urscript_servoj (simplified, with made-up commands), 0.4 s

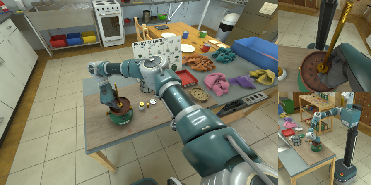R joints 88 7 -110 53 -56 109 71, 508 -47 120, -12 -39 -91, -95 30 -1, 11, tips 15 29 123, 16 65 124, 6 45 63, -10 43 56, -22 42 51. Torso joints 707. Base. Head -20 48. Camera 129 -28 626, 63 -23 -74, -34 -94 0
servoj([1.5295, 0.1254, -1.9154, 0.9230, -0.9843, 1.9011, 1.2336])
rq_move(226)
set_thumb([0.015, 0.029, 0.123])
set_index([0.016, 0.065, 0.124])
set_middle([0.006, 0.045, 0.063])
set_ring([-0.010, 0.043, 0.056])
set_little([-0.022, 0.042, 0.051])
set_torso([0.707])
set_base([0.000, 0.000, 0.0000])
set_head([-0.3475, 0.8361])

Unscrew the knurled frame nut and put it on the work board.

servoj([1.5815, 0.0753, -1.9978, 1.0658, -1.1256, 1.9254, 0.9585])
rq_move(255)
set_thumb([0.015, 0.044, 0.119])
set_index([0.018, 0.051, 0.120])
set_middle([0.006, 0.044, 0.063])
set_ring([-0.010, 0.042, 0.056])
set_torso([0.706])
